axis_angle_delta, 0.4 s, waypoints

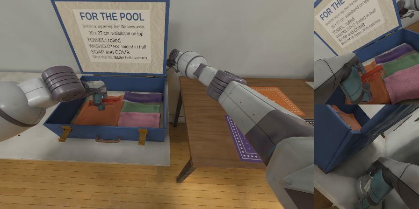R 957 -271 26, 20 0 -98, 22 97 5, 97, tips 21 0 154, 30 117 155, 6 118 155. L 650 115 196, 3 -1 -100, -99 16 -3, 17, tips 24 -32 133, 26 -83 135, 9 -56 81. Base. Head -17 49. Camera 194 -23 633, 63 -19 -75, -30 -96 0

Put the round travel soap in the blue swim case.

right position: 0.0 0.0 -0.2; rotation: -0.91 -0.26 -0.33 0.1; gripper: 9.6; thumb: 0.0 -0.1 -0.1; index: 0.0 -0.1 -0.1; middle: 0.0 -0.1 0.0
left position: 0.0 0.0 -0.1; rotation: 0.70 0.72 0.00 0.7; gripper: 1.3; thumb: 0.0 -0.1 -0.1; index: 0.0 0.4 -0.1; middle: 0.0 0.0 0.0
base: 0.0 0.0 0.0
